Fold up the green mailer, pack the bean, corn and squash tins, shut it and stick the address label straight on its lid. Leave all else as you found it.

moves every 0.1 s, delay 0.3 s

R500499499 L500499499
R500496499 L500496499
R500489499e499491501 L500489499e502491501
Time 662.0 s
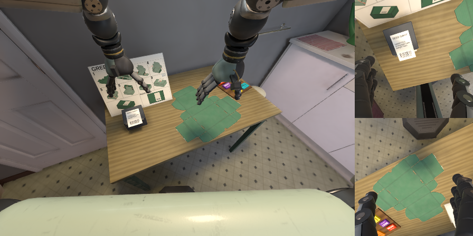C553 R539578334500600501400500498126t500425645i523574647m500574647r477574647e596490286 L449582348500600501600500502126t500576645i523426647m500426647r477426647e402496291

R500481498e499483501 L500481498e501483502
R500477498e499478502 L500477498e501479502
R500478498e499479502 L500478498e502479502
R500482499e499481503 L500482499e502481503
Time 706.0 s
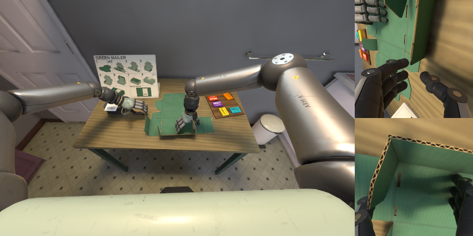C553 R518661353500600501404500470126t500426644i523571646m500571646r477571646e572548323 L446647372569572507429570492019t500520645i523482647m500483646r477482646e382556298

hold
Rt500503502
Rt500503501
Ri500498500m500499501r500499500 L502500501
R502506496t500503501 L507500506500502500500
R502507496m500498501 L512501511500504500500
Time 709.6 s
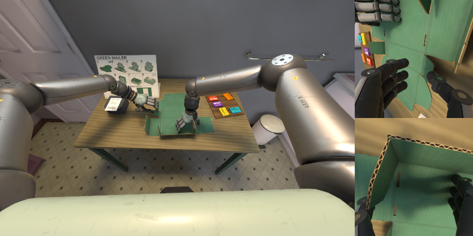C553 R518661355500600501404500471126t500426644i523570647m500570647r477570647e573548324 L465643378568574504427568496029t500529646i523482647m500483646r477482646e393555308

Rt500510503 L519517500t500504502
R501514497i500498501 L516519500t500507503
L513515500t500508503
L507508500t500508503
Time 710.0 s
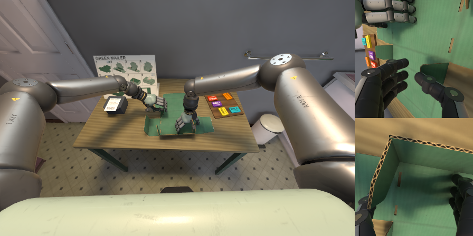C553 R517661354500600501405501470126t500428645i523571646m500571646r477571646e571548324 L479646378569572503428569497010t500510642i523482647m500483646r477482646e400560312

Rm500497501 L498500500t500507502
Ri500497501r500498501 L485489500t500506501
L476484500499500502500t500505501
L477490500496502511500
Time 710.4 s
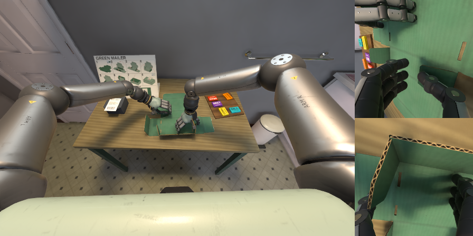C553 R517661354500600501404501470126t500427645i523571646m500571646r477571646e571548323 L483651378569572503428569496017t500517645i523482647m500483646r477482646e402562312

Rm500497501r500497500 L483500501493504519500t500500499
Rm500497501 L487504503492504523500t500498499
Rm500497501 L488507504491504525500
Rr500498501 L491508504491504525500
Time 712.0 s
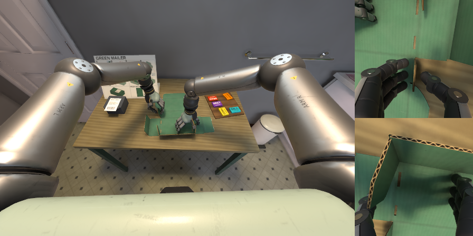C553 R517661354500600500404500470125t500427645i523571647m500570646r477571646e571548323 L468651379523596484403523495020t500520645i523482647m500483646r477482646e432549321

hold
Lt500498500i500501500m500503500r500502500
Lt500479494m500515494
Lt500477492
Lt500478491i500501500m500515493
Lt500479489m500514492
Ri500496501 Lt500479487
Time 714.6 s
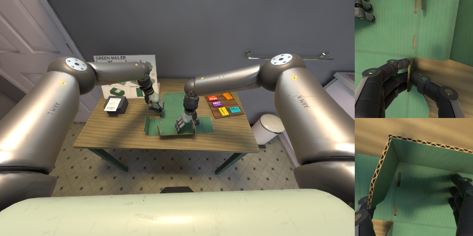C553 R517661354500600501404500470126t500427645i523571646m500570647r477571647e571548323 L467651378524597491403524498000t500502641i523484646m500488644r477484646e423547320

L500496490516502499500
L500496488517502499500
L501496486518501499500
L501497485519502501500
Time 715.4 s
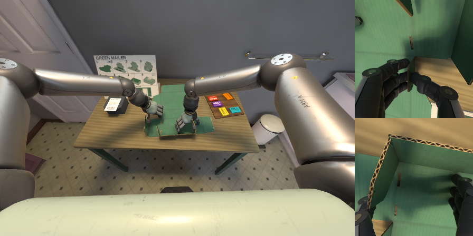C553 R517661354500600501405500468126t500427645i523571646m500571646r477571646e572548323 L468649370526589538403522514000t500502641i523484647m500488644r477484646e396544309

Rr500497502 L505509476508501510500e510509506
L506513477504500511500
L505515480502499510500
L504515484500499509500
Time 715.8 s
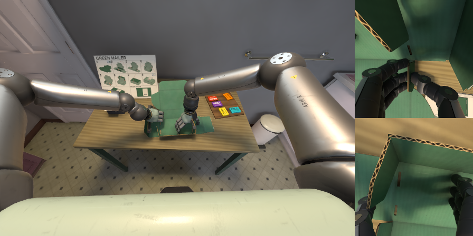C553 R517661354500600501405500468126t500427645i523571646m500571646r477571646e571547323 L468651364519582554402511518000t500502641i523483647m500488644r477484646e393548308

Rr500496501 L503515486498499508500
Ri500495502 L503511490i500503499
Li500505498
Li500506498
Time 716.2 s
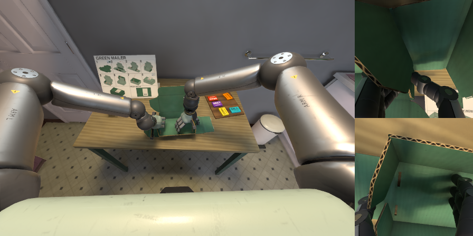C553 R517661354500600501405500468126t500427645i523571646m500571646r477571647e571547324 L469655359506581559401496515000t500502641i523482647m500488644r477484646e403552314

Li500508498
R502512499499503500500t500509504i500497502m500498502r500498502 Li500509497
R502503501499506500500t500505503i500501501m500502501r500502501 Li500510497
R502491505500511500500t500500501i500506498m500507498r500506498
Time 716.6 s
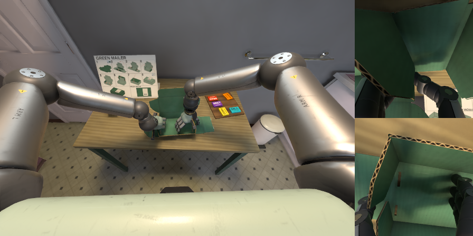C553 R517661354500600501405500468126t500427645i523571647m500571647r477571647e571547324 L470655359505581559401496514000t500502641i523482647m500488644r477484646e404552314

R502475508500513501500t500493497i500512495m500512495r500511495 Li500501500
R502463507500512501500t500485492i500514492m500514492r500513492 L501507492498501502500i500502500
R504462505500512500500t500481489i500514491m500513491r500514491 Li500503500
R506466502499512500500t500481488i500513491m500512491r500513491 Li500504499
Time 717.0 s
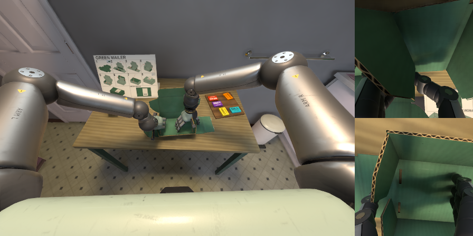C553 R518658355501600500403501477126t500430647i523573647m500574646r477575646e571546322 L470655358505581558401496515000t500502641i523483647m500488644r477484646e404552313

R518473497493515505500t500482487i500514491m500513491r500513491e525489493 Li500506499
R533480491487518510500t500484487i500514491m500514491r500513491 Li500508498
R550484485485520514500t500488490i500511493m500511493r500510493 Li500509498
R559488481484520515500
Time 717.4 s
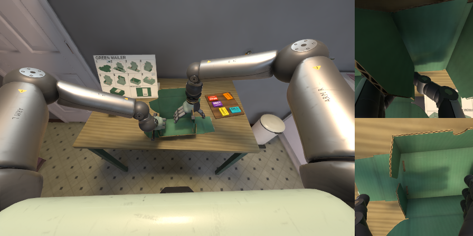C553 R522641356497600496400497499126t500409635i523592636m500592636r477592636e580538320 L470655357505581558401496515000t500502641i523482647m500488644r477484646e404552313

R553492485483521515500r500503498
R540496491482521515500
R527502496481521515500 L499508496
R519508499481522515500
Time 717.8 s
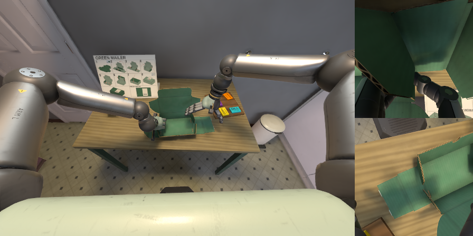C553 R540636350475595480406481527126t500399626i523602629m500602629r477601630e600540312 L469655357505581558401496514000t500502641i523483647m500488644r477484646e403552313

R515511500482523516500e512524490
R512513500482522516500e509526491
R507515500482522516500
R501516502482522516500 Li500501500
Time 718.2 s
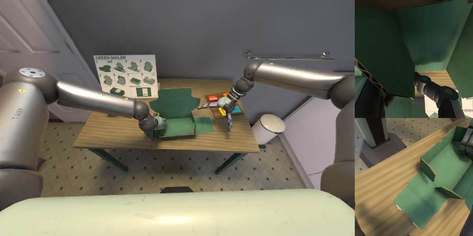C553 R551638348445578470427473563126t500398625i523603629m500603629r477602628e614550304 L470655357505581558401496515000t500502641i523482647m500488644r477484646e404552313

R493516507483523517500 Li500502499
R486519510483523516500 Li500503498
R481520511484523516500 Li500505498
R476519509485521516500 Li500506498
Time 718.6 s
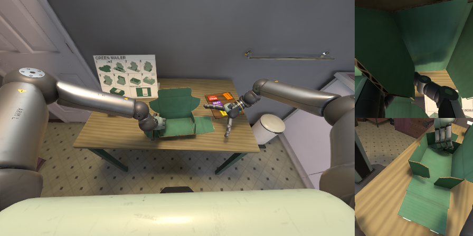C553 R553644349419553475459479589126t500398625i523603629m500603629r477602628e618562299 L469655357505581558401496515000t500502641i523482647m500488644r477484646e403552313

R467517505491514510500 Li500508498
R459514503 Li500509498
R459509501500501500500
R465505498
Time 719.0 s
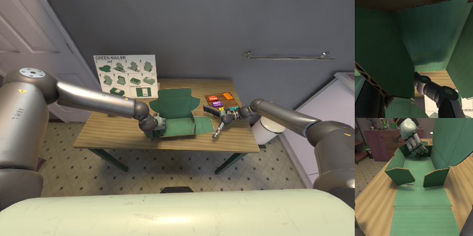C553 R544652354404529493492496600126t500398625i523603629m500603629r477602628e617582291 L469655357505581558401495515000t500502640i523482646m500488644r477484646e403552313

R473503497 Li500502500
R478502498 Li500504500
R484501498 Li500505500
R489500499 Li500506499
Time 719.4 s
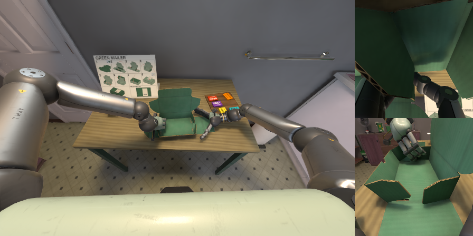C553 R527656354404528495494497600126t500398625i523603629m500603629r477602628e612592291 L470655357505581558401496515000t500502640i523482647m500488644r477484646e404552313

R494500499 Li500508499
Li500509498
Ri500498501
hold
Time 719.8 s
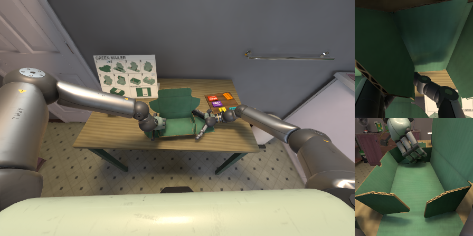C553 R523657354404528495494497600126t500398625i523604628m500603629r477602628e611594291 L470655357505581558401496515000t500502640i523482647m500488644r477484646e403552313

Rt500502502i500496502m500498501r500498501
R498499499500500500500t500506505i500494504m500494504r500494504
R498499500t500509508i500492505m500490506r500490506
R497499500500500500500t500511510i500490506m500488507r500489507
R497499500t500512510i500488508m500488508r500488508
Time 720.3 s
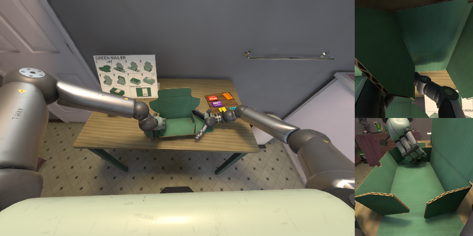C553 R522657354404528496495497600126t500399626i523599631m500600630r477600630e610594290 L469655357505581558401496515000t500502640i523483647m500488644r477484646e403552313

R497499500500500499500t500513509i500488509m500489508r500489508
R496499501500500499500t500502501i500501499m500489507r500489507
R495500501500500500500m500488507r500489507
R494500501500500500500i500505496m500498501r500494504
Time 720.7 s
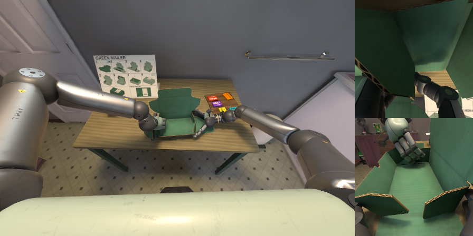C553 R522657355404527497496497600126t500408635i523593635m500589637r477589637e610595290 L469655357505581558401496515000t500502640i523483647m500488644r477484646e403552313

R495500501r500495503
R495499501499501499500t500506504i500498502m500497501r500498501
R496499501t500517509i500491505m500491504r500493502
R496499502500501500500t500513507i500493504m500493503
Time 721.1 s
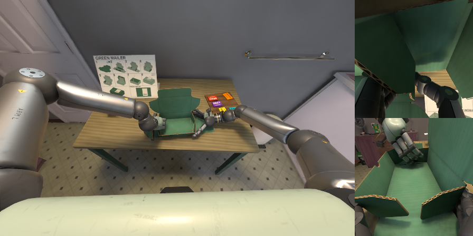C553 R522657356404527498497498600126t500408634i523595633m500582642r477579644e610595291 L469655357505581558401496514000t500502640i523483647m500488644r477484646e403552313

Rt500506504i500498501m500498501r500499500
R495500502500502500500t500500501
Rm500502499
R495500501500502500500t500503501
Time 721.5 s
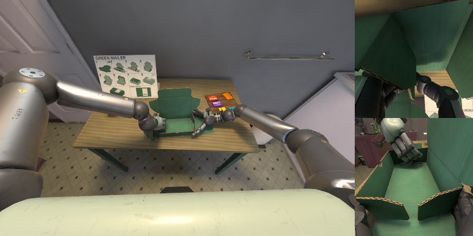C553 R521656357404528498497499600126t500414638i523589637m500577644r477574646e609595291 L469655357505581558401496514000t500502640i523483647m500488644r477484646e403552313

R495500501500503500500
R495500501t500505503
Rt500504503
hold
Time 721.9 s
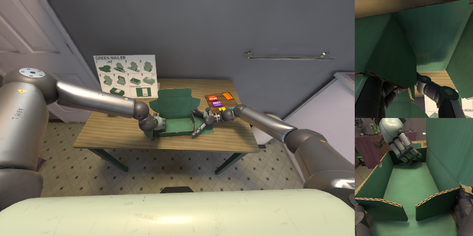C553 R521656357404528498498500600126t500410636i523591636m500578644r477576645e609595292 L469655357505581558401496515000t500502640i523483647m500488644r477484646e403552313

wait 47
L500507496t500485491i500501500m500516493
L500506496t500494496m500507497
Lt500501500i500500501m500500501
L500505496i500499500m500499500r500499500
L499503498r500498500
L499499499t500500499i500498500m500499500
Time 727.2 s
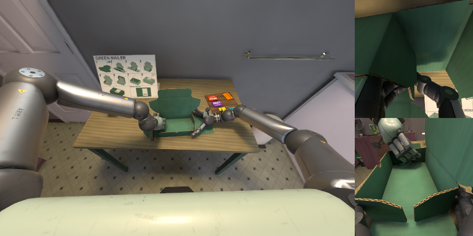C553 R521657357404527499499500600126t500409635i523591636m500578643r477576645e609595291 L469655357505581558401495515000t500503641i523483647m500488644r477484646e403552313

L500488500t500501500i500497500m500498500r500497500
Rt500506503i500499500m500498501r500499500 L500476499499501500500t500509501i500494500m500492501r500494500e499482500
Rt500505504r500499501 L502465496497500496500t500519502i500490499m500487501r500491500e491476495
Rt500505503i500498501m500497502 L501462492493500492500t500521503m500488502r500492500e479478488
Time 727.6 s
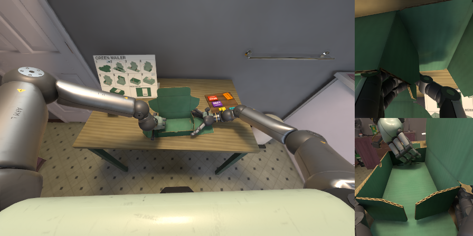C553 R520656357404527499499500600126t500411636i523591636m500578643r477576645e609596291 L469654357505582557401495515002t500506641i523481647m500486644r477482646e403551313

Ri500498502m500496503r500499501 L492473492489500487500t500515502i500496499r500495500e462488477
Rt500506503i500496502m500493503r500497501 L481485495485501482500i500501500m500497501r500499500e448498465
Ri500496502m500492503r500497501 L466493496483501479500t500503501i500503500m500500501r500501500e441507454
Rt500506503i500496502m500492503r500497501 L456495497482500477500m500501500e444511449
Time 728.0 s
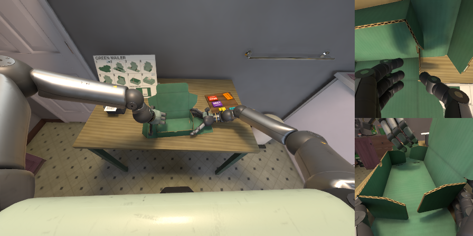C553 R520657357404527500500500600126t500413638i523590636m500580643r477575646e609596290 L470640355512585551401504516029t500522644i523472646m500475646r477474646e398543310

Rt500506504m500493503r500497502 L456498498483498476500m500502500e459513456
Rt500507504m500493503r500497501 L463501500484496477500
Rt500507504m500492503r500497501 L476507501487496481500
Rt500509504i500497502m500491503r500495501 L487513501490496485500
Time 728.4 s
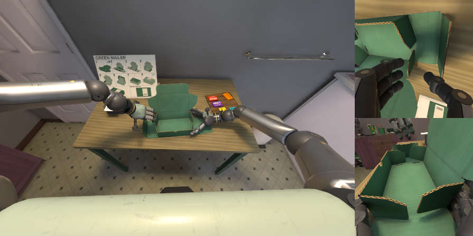C553 R521657357404528500500500600126t500416639i523586638m500577644r477572647e610596290 L454637353543586527410542508035t500527645i523475646m500474646r477474646e372545288

Rt500510505i500496503m500491504r500495502 L499520501495497492500
Rt500511505i500495503m500490504r500493502 L505526500
Rt500511505i500495503m500490504r500492503 L507526499
Rt500512506i500496502m500489504r500491503 L507523498
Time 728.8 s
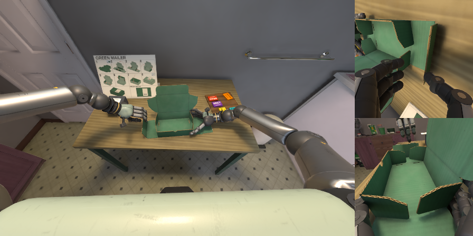C553 R520657357404528500500500600126t500417640i523585639m500575645r477571647e610596290 L447641354560578517421561496034t500527645i523475646m500475646r477475646e368550283

Rt500513506i500496502m500489504r500490503 L505517499
Rt500514506i500496502r500488502 L503511499
Rt500517507i500495503m500489503r500487502 L502505499
Rt500517507i500495503r500485503
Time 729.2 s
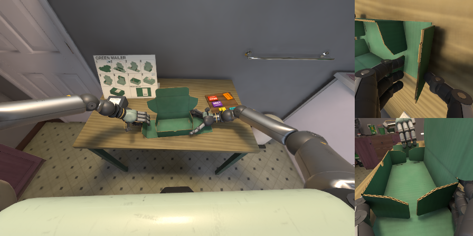C553 R520657357404528500500500600126t500419641i523580642m500573647r477570648e610596290 L450651354560578517421562496034t500527645i523475646m500475646r477475646e370556286

Rt500519507i500493503m500489501r500484502
Rt500513506i500498502m500493501r500487502
Rt500509504i500502499m500496500r500489501
Rt500507504i500505499m500497501r500490502
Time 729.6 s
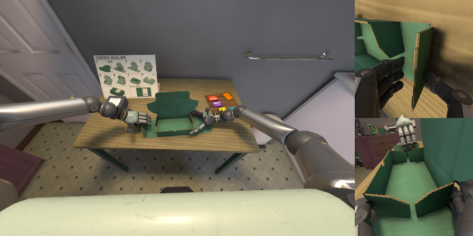C553 R520656357404527500500500600126t500420642i523574645m500569648r477569647e610596290 L451654354560578517421561496034t500527645i523475646m500475646r477475646e371557287

Rt500506503i500505498m500498500r500492501
Ri500504498m500499500r500493501
Rt500506503i500503498r500494501 L501499498
Rt500505503r500495502
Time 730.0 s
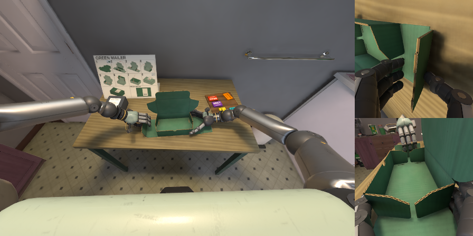C553 R520656357404527500500500600126t500418642i523577645m500570647r477569646e610596290 L451654354560578517421561496034t500527645i523475646m500475646r477475646e371557287

Ri500502499m500498501
Rt500505502r500495501
Rr500495501
Rt500505502i500501500
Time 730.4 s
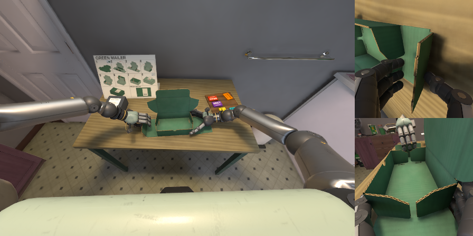C553 R520657357404527500500500600126t500418642i523579643m500572646r477571646e610596290 L451654354560578517421561496034t500527645i523475646m500475646r477475646e371557287

R500500499500501500500
hold
Rr500496501 L499499500t500497500i500503500m500503500r500503500
L498500500t500495500i500504500m500504500r500505500
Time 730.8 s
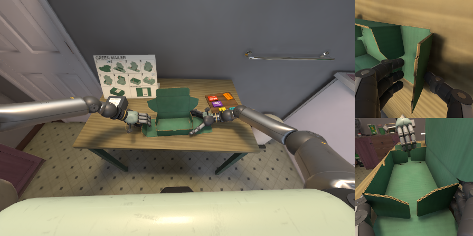C553 R520657357404528500500500600126t500418641i523581643m500573645r477571646e610596290 L451654354560578517421561496034t500527645i523475646m500475646r477475646e371557287

L497500500m500504500
L496499500t500495500i500504500m500504500r500505500
L496499501t500495500i500504500m500504500r500505500
L496499501t500495500i500504500m500504500
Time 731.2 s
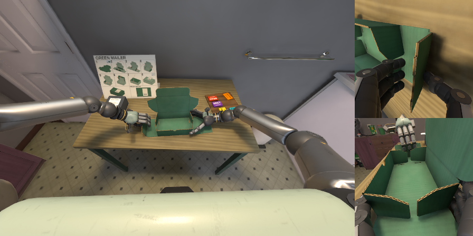C553 R520657357404528500501500600126t500418641i523581643m500573645r477571645e610596290 L450654354560578517421561496029t500524645i523477646m500477646r477477646e371557287

L497499500t500495500i500504500m500504500r500505500
L497499500t500495500i500504500m500504500r500505500
L497499500t500495500i500504500m500504500
Lt500495500i500504500m500504500r500505500
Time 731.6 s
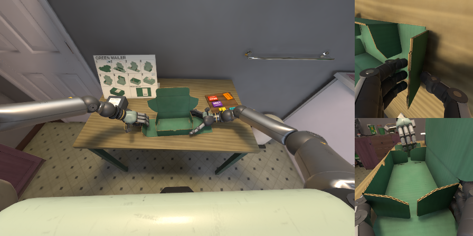C553 R520657357404528501501500600126t500418641i523581643m500573645r477571645e610596290 L449654355560578517421561496020t500519645i523481646m500482646r477482646e371557286

L501496500t500495500i500504500m500504500r500505500
L504489500500500502500t500495500i500504500m500504500r500505500e503491506
L508483500500500504500t500498500i500504500m500504500r500505500
L513479500500500505500t500501500i500504500m500504500r500505500
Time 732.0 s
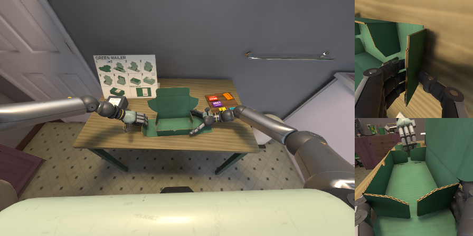C553 R520657357404528501501500600126t500418641i523581643m500573645r477571645e610596290 L448654355560578517421561496010t500514645i523486646m500486646r477488647e370557286

L516479500499500506500i500504500m500504500r500500499
L518480501499500507500i500504500m500504500r500500499
L521482501500500507500i500504500m500505500
L524483501500500507500t500497499i500499500m500500499r500503499
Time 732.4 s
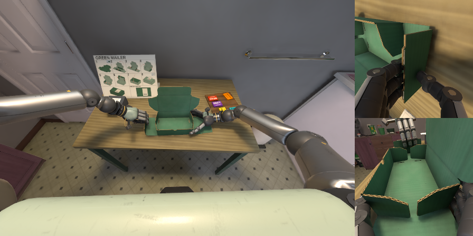C553 R521656357404527501501500600126t500417641i523581643m500574645r477571645e610596290 L452645355554582517417555495006t500515646i523491646m500491646r477490648e372551289

Rr500495502 L525487501500500507500t500486495i500503498m500504498r500508497
Ri500499501r500494502 L526491501500500507500t500477489i500508496m500509495r500513494
Ri500499500r500495502 L524493501500500507500t500471484i500513494m500514493r500517492
Rt500506503m500494502r500493502 L521497500499500507500r500518492e526490521
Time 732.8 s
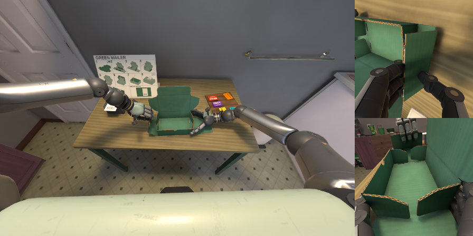C553 R521657357404528501501500600126t500417641i523581643m500574645r477571645e610596290 L460639356544588517411545495006t500516645i523493646m500492646r477489647e378546295

Ri500498500m500493502 L515501500499500505500i500511495
Rt500507504i500498501r500491503 Lt500475486m500513494r500516493
L502504499
Rt500508504r500491503
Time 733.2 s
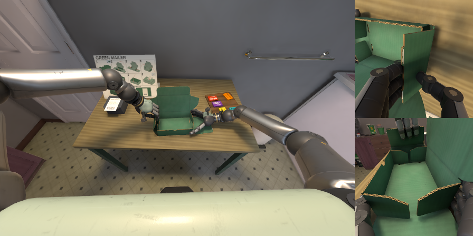C553 R521657358404528501501500600126t500418641i523580643m500574645r477571646e610596290 L467636356535592516407536495002t500512644i523495645m500493645r477491646e386542302

Rt500507504r500492502
Rt500506503i500501500m500495502r500493502
Rm500496502r500494502 Lt500487495i500505498m500507498r500508497
Rt500506503i500501499r500495501 Lt500499500i500501500m500501500r500501500
Ri500501499 L500504499t500501500i500499500m500499500r500499500
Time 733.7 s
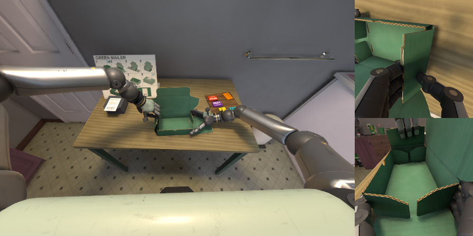C553 R521656358404528501501500600126t500417641i523579644m500573645r477570646e610596290 L468636356534593516406535495002t500512644i523495645m500493645r477491646e388541304

Rr500495501
R498499499t500505502m500496501 Lt500500499i500499499m500500499r500500499
Lt500501500m500500499r500500499
Lt500505500i500495499m500495499r500496499
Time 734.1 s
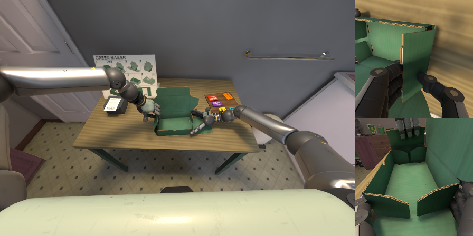C553 R521656357404528501501500600126t500418641i523580643m500573645r477571646e610596290 L468636356534593516407535495006t500514644i523493646m500491646r477488647e388541304

Rt500505503 Lt500511501i500486501m500488500r500490499
Rm500495502 Lt500517501i500482501m500483500r500485499
Lt500522501i500482501m500484501r500482499
Lt500524500i500486501m500487501r500483499
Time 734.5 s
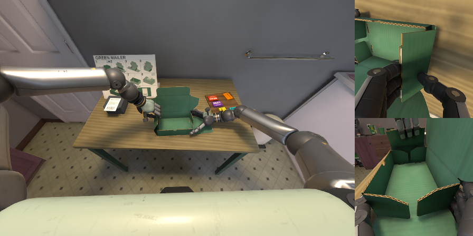C553 R521656357404528501501500600126t500418641i523580643m500573645r477571645e610596290 L468637356534593516407535495012t500517643i523489645m500487645r477484646e388541303

Lt500523499i500489501m500490501r500489501
Lt500518499r500496501
Rm500496502 Lt500512499m500496500
Lt500506500i500498500
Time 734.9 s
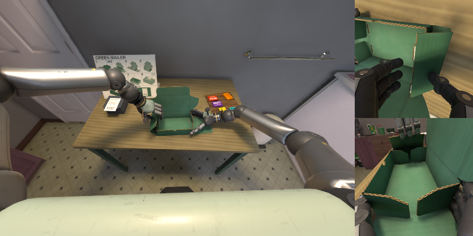C553 R520656357404528501501500600126t500417641i523580643m500573645r477571646e610596290 L468637356535593516407536495049t500537644i523471646m500471646r477467646e388542303

L500499499501500499500t500501500
L496497499501500496500t500493501
Rm500495501 L491494500502501492500t500490501
L485490501503501490500t500488501
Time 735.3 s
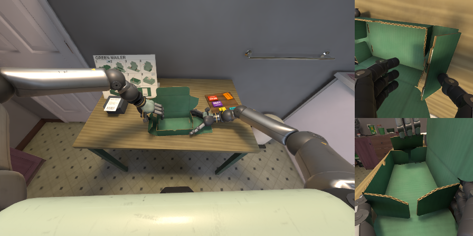C553 R520656357404527501501500600126t500417641i523580643m500574645r477571646e610596290 L468637356535592516407536495068t500552644i523466647m500466647r477465647e388542303

L479488500503500489500t500491501
L474488498502500487500t500493501
L468489498502501485500t500495500
L461495498502500485500
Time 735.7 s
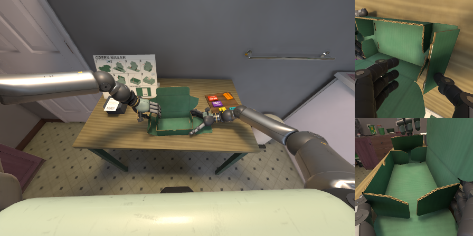C553 R520656357404527501501500600126t500417641i523580643m500573645r477571646e610596290 L463633357547586519413549497058t500542645i523466647m500466647r477465647e378544294

L456505497502499486500e476514467
L463516497502499487500e485515477
L476524497502499488500t500499500e493517488
L490530498502499490500e500518498
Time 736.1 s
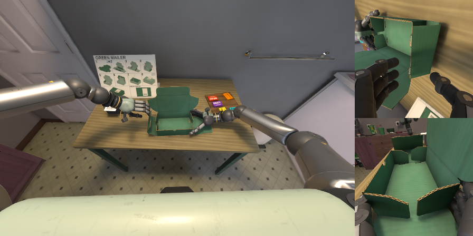C553 R521656357404528501501500600126t500417641i523580643m500573645r477571646e610596290 L447632356565573521425566499054t500537645i523466647m500466647r477465647e365550279

L499533499501500492500
L509527499501500493500
L520513500501500493500
L528500500500500494500
